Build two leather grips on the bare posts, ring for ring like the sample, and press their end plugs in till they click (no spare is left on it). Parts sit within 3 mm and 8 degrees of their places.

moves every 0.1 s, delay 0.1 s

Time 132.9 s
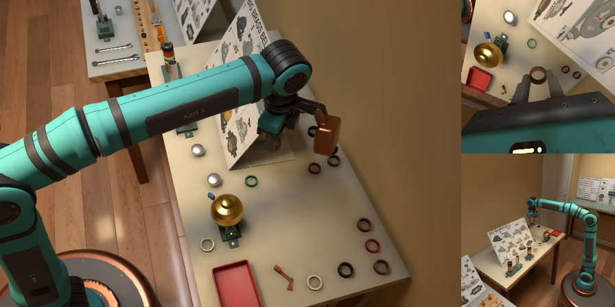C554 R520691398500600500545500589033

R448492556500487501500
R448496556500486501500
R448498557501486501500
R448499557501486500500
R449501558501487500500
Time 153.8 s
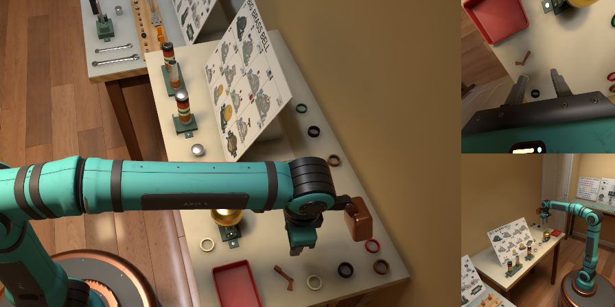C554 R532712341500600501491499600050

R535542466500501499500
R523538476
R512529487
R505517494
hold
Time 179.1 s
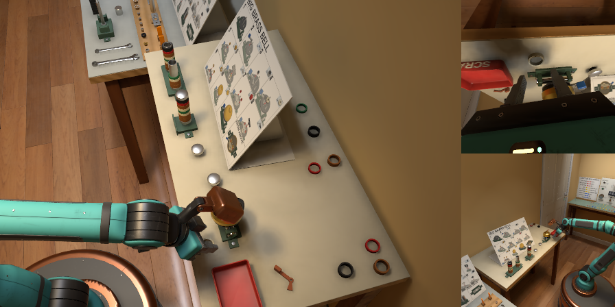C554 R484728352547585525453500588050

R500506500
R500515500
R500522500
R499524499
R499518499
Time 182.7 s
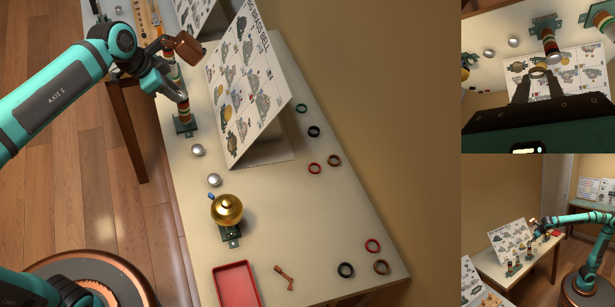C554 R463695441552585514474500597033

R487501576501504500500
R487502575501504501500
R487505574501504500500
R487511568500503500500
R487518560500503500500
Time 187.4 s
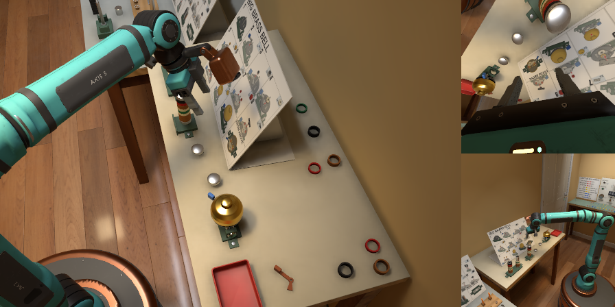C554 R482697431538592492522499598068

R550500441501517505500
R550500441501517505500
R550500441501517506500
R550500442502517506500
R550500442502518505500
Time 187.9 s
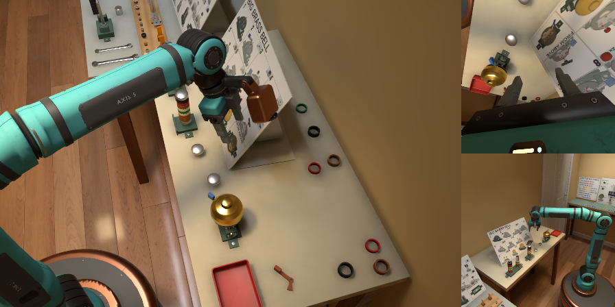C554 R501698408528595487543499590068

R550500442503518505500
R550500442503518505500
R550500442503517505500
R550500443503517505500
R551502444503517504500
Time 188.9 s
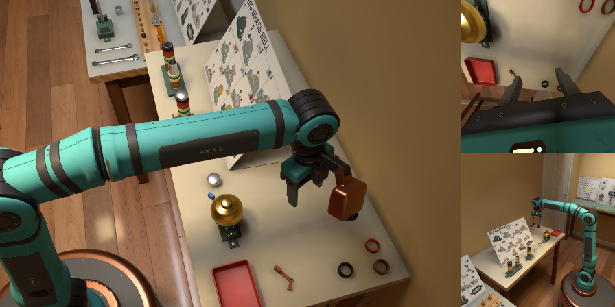C554 R541701364508599490579500561068

R558524460504515503500
R558526462504515503500
R558527463504514502500
R558528463504514502500
R556530464504513501500
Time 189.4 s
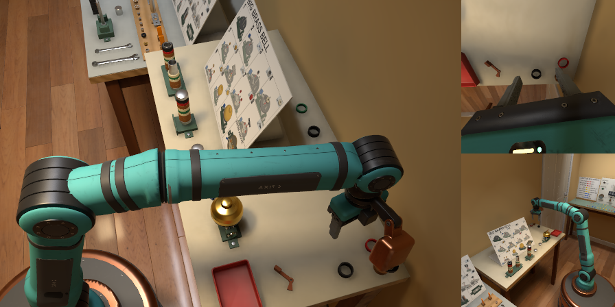C554 R564711348502600495590500544068

R553534465504512501500
R543536472503510501500
R530535481503508501500
R517527489502506500500
R507515495
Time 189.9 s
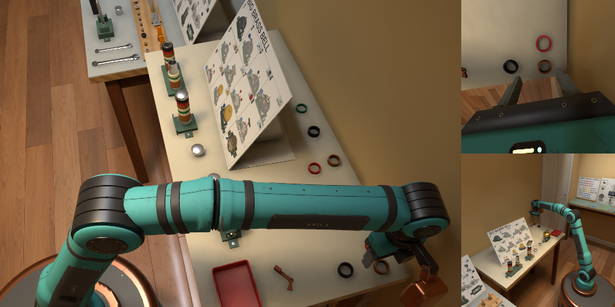C554 R582724337500600500595501531068

hold
hold
hold
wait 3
R498499502
hold
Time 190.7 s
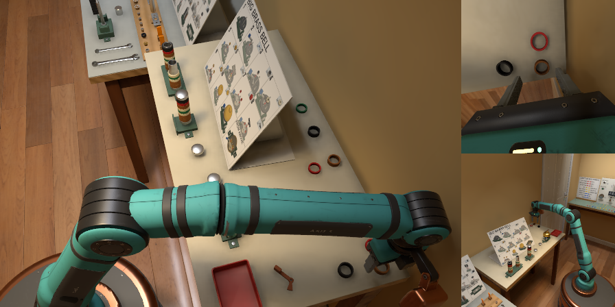C554 R584728336500600501596500528068

R498498502
hold
hold
R498508501
R498519501
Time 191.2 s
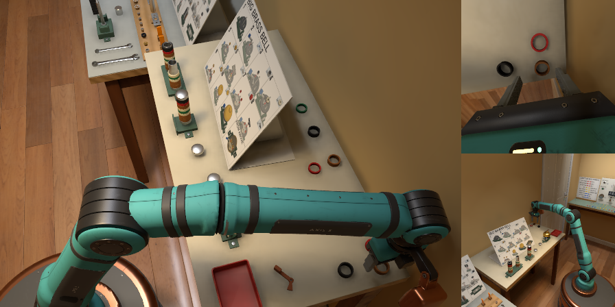C554 R584728336500600501596500528068

R498526501
R499526501
R499518500
hold
hold
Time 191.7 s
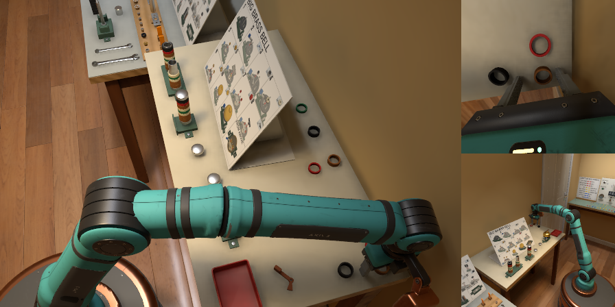C554 R584737336500600501596500528068

R499499500500500500460
R499498500499500500460
R499498500499500500460
R499498501500500500462
R498496501
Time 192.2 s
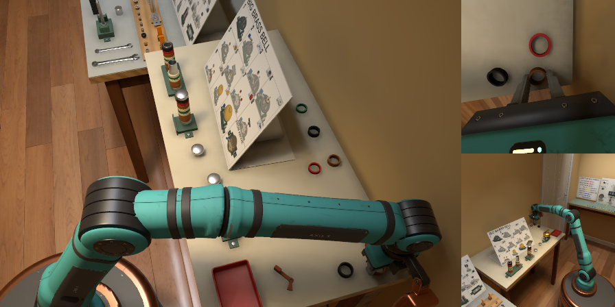C554 R584738336500600500596500528033

R494487503
R489475506
R477461514
R466453522
R456450528
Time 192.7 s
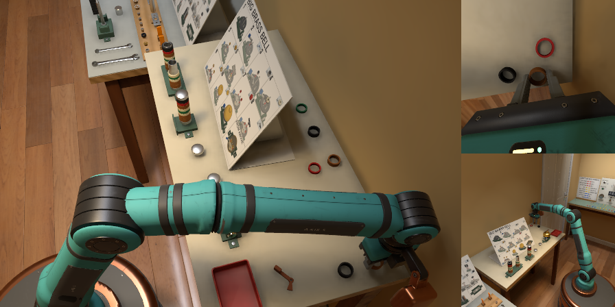C554 R580730339500600501596500528033

R451452531
R449454532
R448454533
R448454533
R447455534500499500500
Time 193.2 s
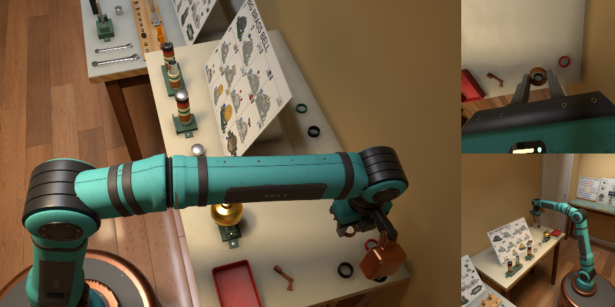C554 R561712351500600500596500528033

R447456534500496500500
R447457536500492500500
R446462538500488500500
R446467542500485501500
R446475546500483501500
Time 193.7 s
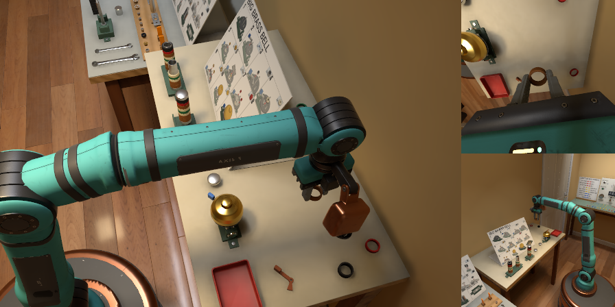C554 R541696366501600500593500536033

R446482550501482501500
R447489553501482500500
R447494555501481500500
R448497556501480500500
R448499557500480500500
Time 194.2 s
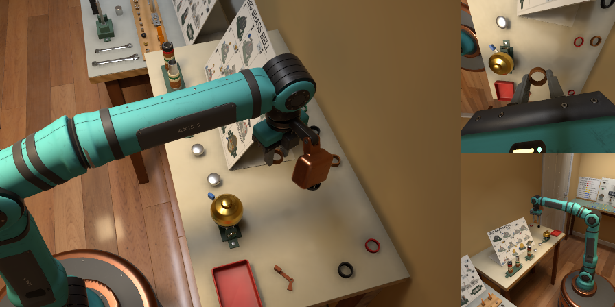C554 R521690386500600500582500558033

R449499557501479500500
R449499557501479500500
R449499556501478501500
R449499556501478501500
R449500556500478501500
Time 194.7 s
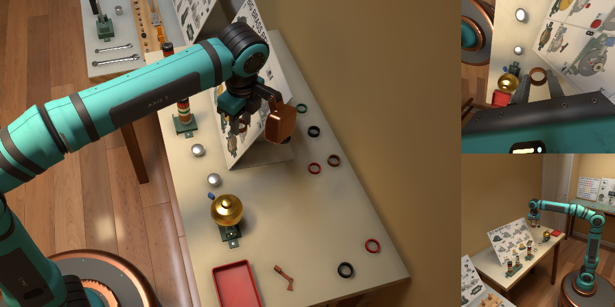C554 R501690409500600500562500579033

R449500557501478500500
R451501558501478500500
R452502559501479500500
R456504561501479500500
R458507563501479501500
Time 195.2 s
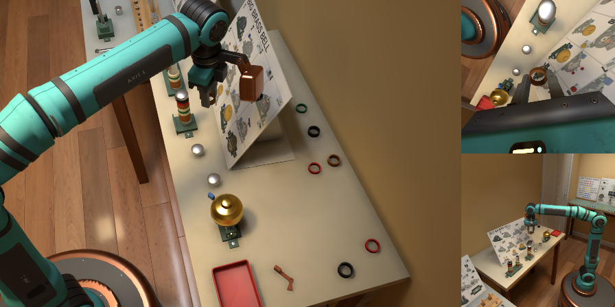C554 R482691431501600500536500593033

R461509564501479501500
R463512565501480501500
R465513566501481500500
R466514566501481500500
R467514566501482500500
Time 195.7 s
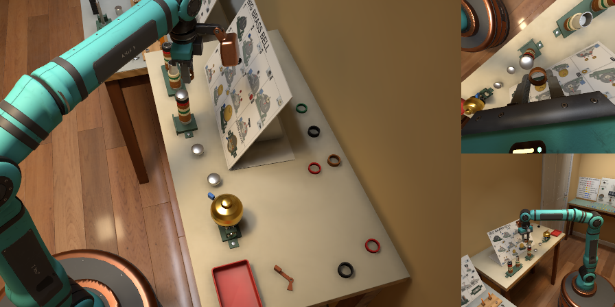C554 R468695457500600500509500600033

R468515565501483501500
R471516559501485501500
R475517550500487501500
R481518537501490500500
R487518526501493500500
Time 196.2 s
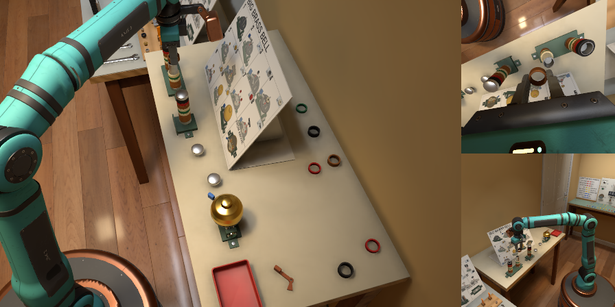C554 R457700479500600500489500599033

R492513514501496500500
hold
R499502501
hold
R500499499
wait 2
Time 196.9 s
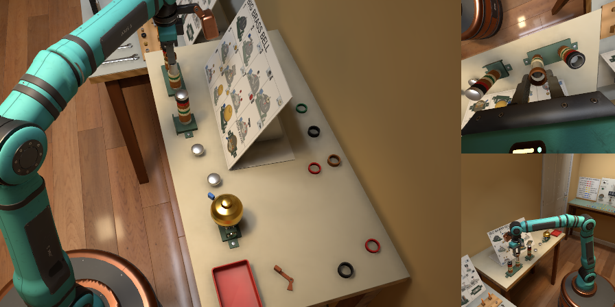C554 R454706486500600500482500598033

hold
R501499497
hold
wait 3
R500503499
R500508499
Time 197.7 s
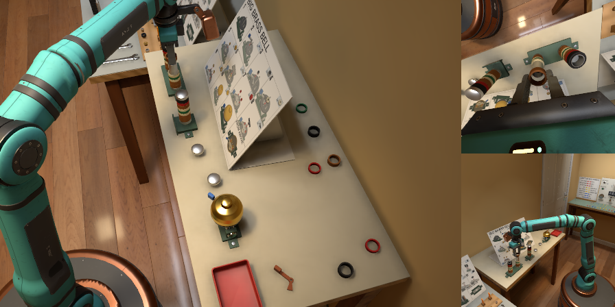C554 R454706486500600500482500598033

R501512499
R501513499
R500518498
R500522498
R499524498
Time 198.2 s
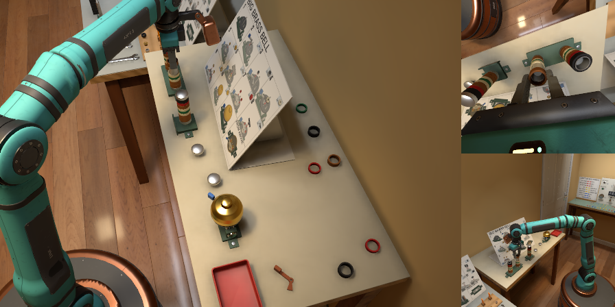C554 R454712486500600500482500598033

R500521499
R499514498
R500506499
hold
hold
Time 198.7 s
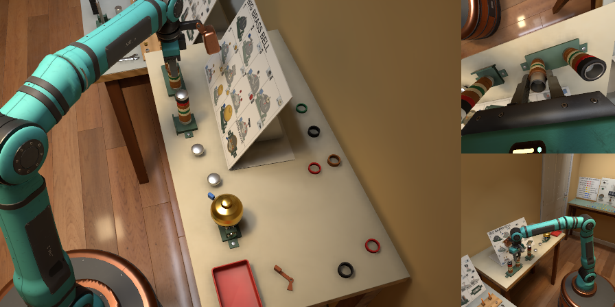C554 R454718486500600500482500598033

R500499499500500500517
hold
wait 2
R499496498
R500485498
R501471497
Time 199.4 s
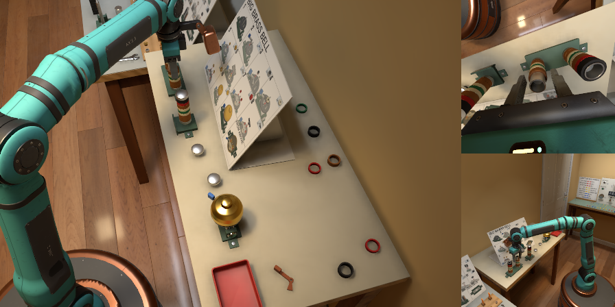C554 R454719486500600500482500598050

R506456493500502500500
R514447486500505500500
R526447475500508500500
R537451465500510500500
R544457459500512500500
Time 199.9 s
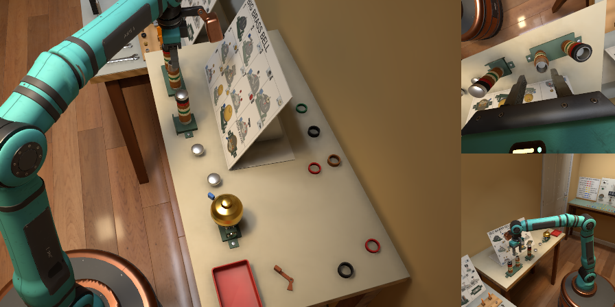C554 R458703482500600500486500599050

R548461455500513500500
R550464454500514500500
R551465453500515500500
R552468452499515500500
R553470451499516499500
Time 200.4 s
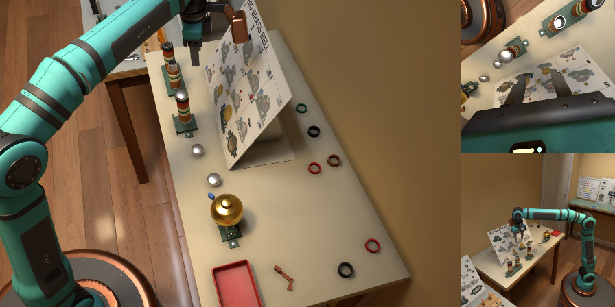C554 R476688466499600501504499600050

R554473450499516499500
R555475450500516499500
R555476450500516500500
R555477451500517500500
R555478451499517500500
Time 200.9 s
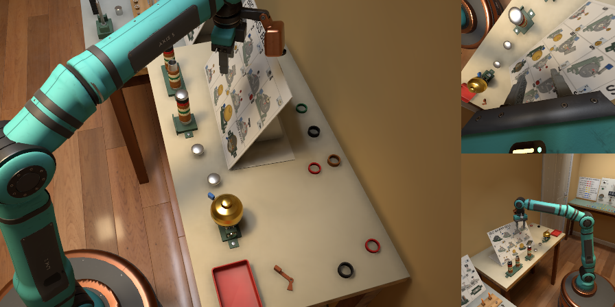C554 R497678447500600501526499597050

R555479451499518499500
R556481450499517499500
R557484450499517499500
R558492451500517500500
R559503454500517500500
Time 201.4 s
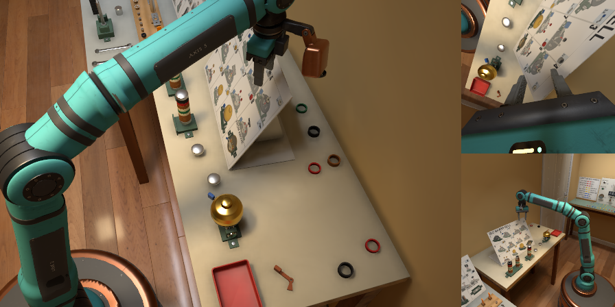C554 R519669427500600501548500588050

R556520460500517500500
R551535467499517500500
R543551476499517499500
R536561484499516499500
R529567490499516499500
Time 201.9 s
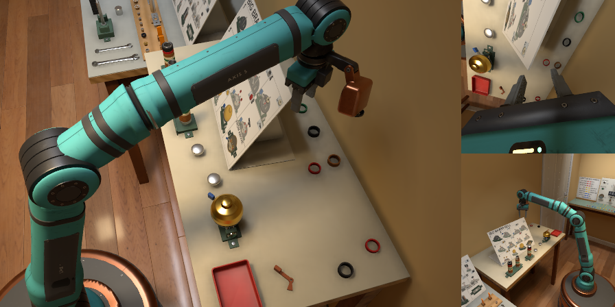C554 R540678412499600501567500574050

R524570493500515499500
R521571496500514500500
R520572496500514500500
R518572497500513500500
R516569497500512499500
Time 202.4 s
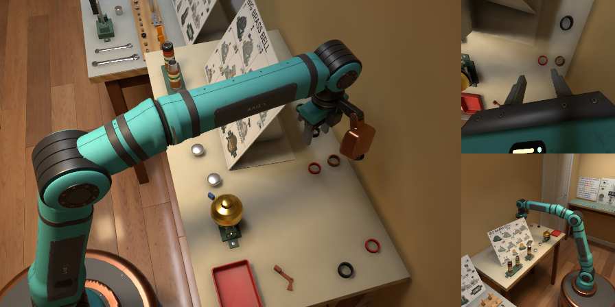C554 R551705409499600501581500559050

R511558498500510499500
R506545498500507499500
R502527499
R500513500
R499503500500501500500
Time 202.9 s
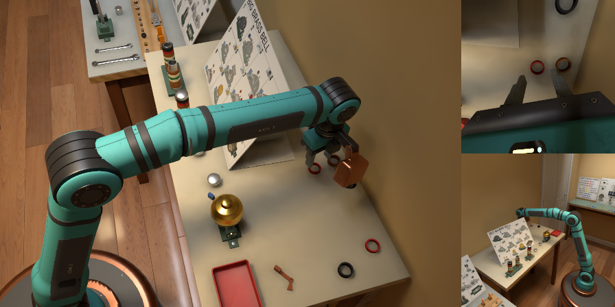C554 R556728408500600501588500548050

hold
hold
R499499500
hold
hold
R498499501
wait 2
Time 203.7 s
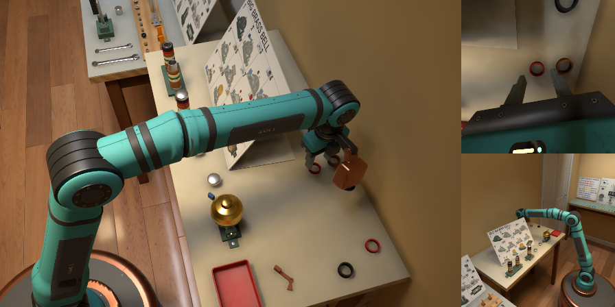C554 R556729408500600501588500547050

hold
hold
R499507501
R498516501
R498523501
R499523500
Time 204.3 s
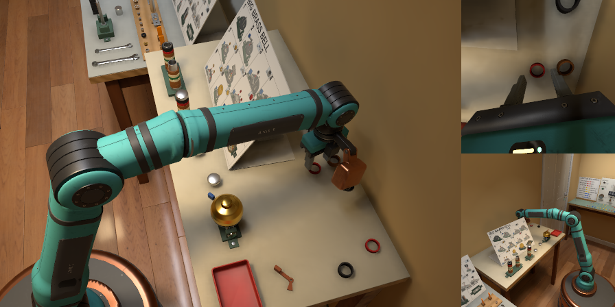C554 R556731408500600501588500547050

R499515500
hold
R499501500
R498499500500500499460
R499499500500500500460
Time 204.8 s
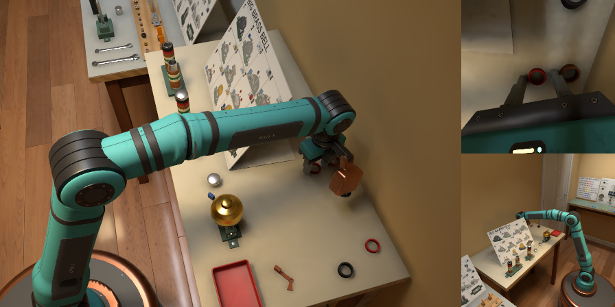C554 R556738408500600501588500547050

R499499500500500500462
R499499500
R499497500
R498486500500498500500
R497472501500496500500
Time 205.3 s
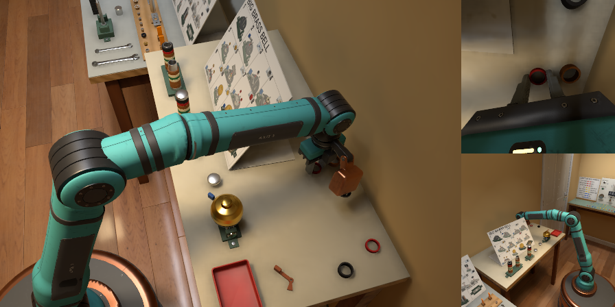C554 R556738408500600501588500547033

R494454502500493499500
R491440503500492499500
R489432504500490500500
R487428504500489500500
R487427505500487500500
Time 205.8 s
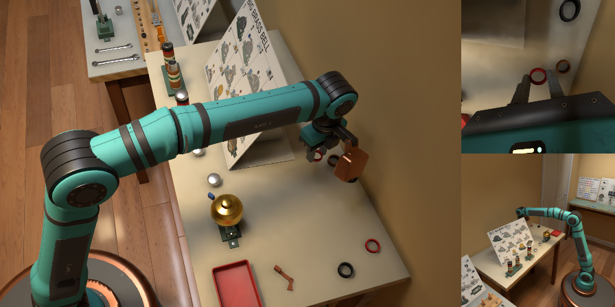C554 R554721409500600501584499555033

R486427505500487500500
R486427505500486500500
R486427506500486500500
R484428507500486500500
R480430510500486500500
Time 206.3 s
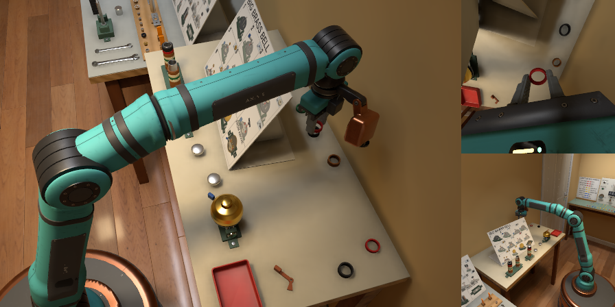C554 R549693411500600500573499569033

R471437516500485501500
R463447523500485501500
R453465532500484500500
R446482538500484500500
R443498542500484500500
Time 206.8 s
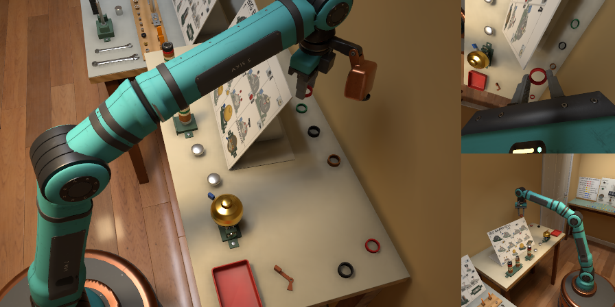C554 R538669418500600500557500582033

R442508543500485500500
R443514544500485500500
R443516544501484500500
R443517544501484501500
R443518543501484501500
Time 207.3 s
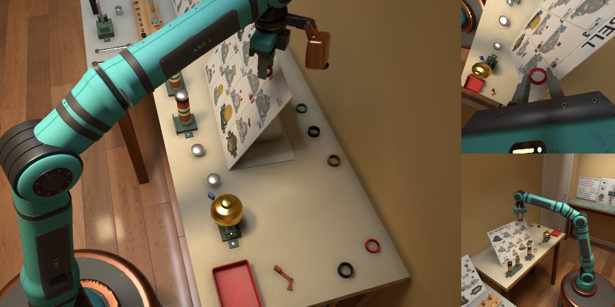C554 R516672435501600500538500592033

R443518543500485501500
R443519543500485500500
R443519543501485500500
R444520543501485500500
R445522542501486500500
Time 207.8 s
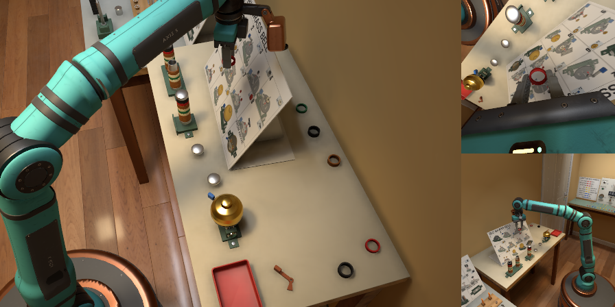C554 R494679453500600499518500598033

R446525542501486500500
R446527541501487501500
R447529541501487501500
R448530540500488501500
R450531539500488500500
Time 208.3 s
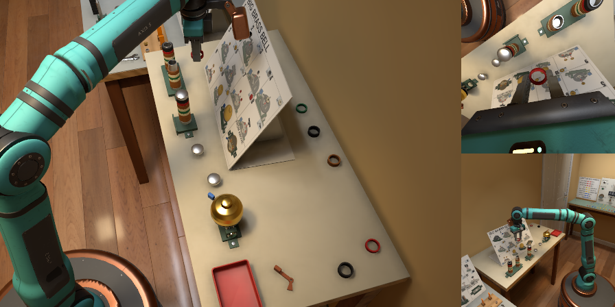C554 R473690470500600500498500600033

R456530534500490500500
R463528528501492500500
R474525519501494501500
R482522512501495501500
R490515506
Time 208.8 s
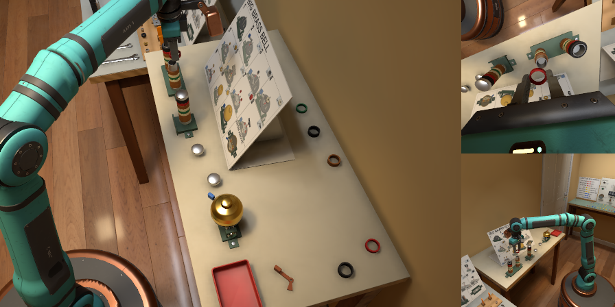C554 R456702484500600500485500599033

R495508503
hold
hold
hold
hold
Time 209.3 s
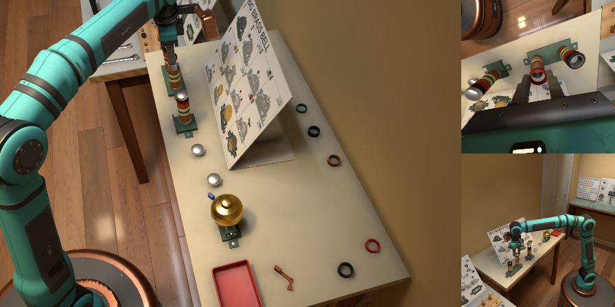C554 R454706486500600500482500598033

hold
R500498498
R500498497
hold
R500498497
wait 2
R500504498
R500509498
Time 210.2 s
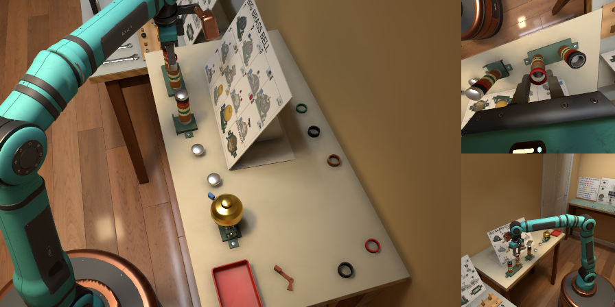C554 R454706486500600500482500598033

R500514498
R500516499
R500518499
R499519499
R500514499
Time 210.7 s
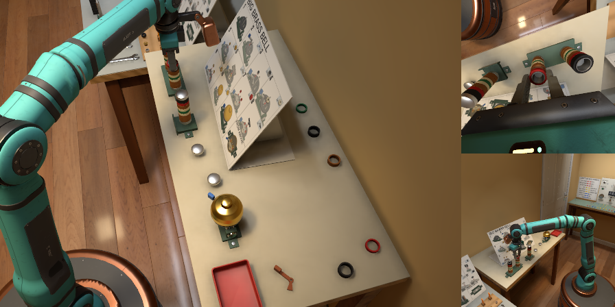C554 R454712486500600500482500598033

hold
hold
hold
R499499499500500499517
hold
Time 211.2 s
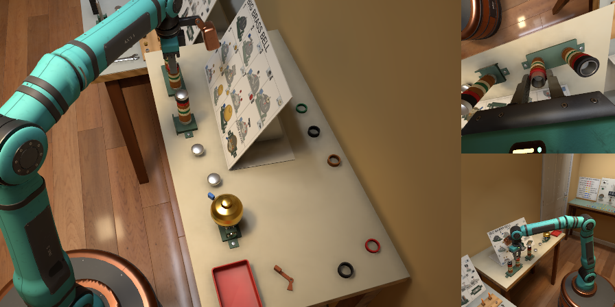C554 R454715486500600500482500598033

hold
R500498498
R500496498
R500485498
R501473496
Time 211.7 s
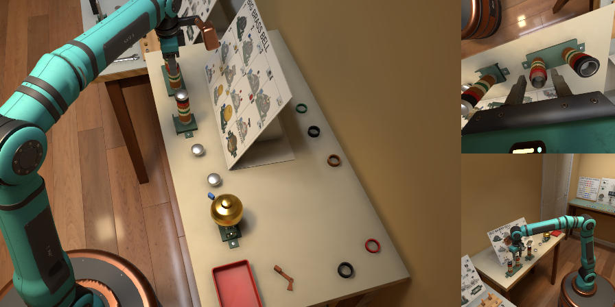C554 R454715486500600500482500598050

R506463484500503500500
R512461468500505500500
R519465451500508501500
R523472440500509500500
R525479434500510500500
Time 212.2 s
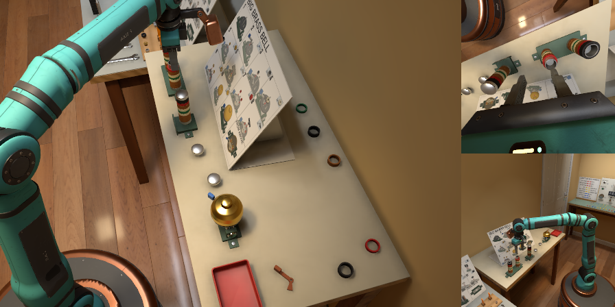C554 R458702476500600500488500599050

R526482432500511500500
R527484431500511500500
R528484430500512500500
R529486430499512500500
R530487431499513500500
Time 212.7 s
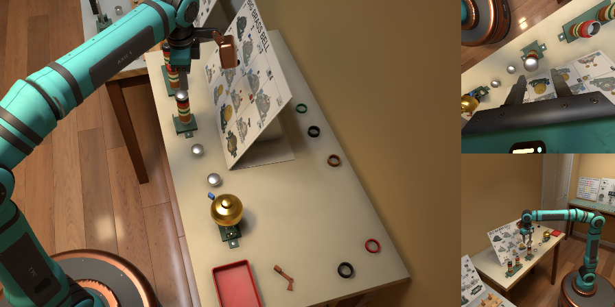C554 R468696449500600501503499600050

R533490433499513499500
R536492434499513499500
R539494435499513499500
R542496436499513500500
R543498437500513500500
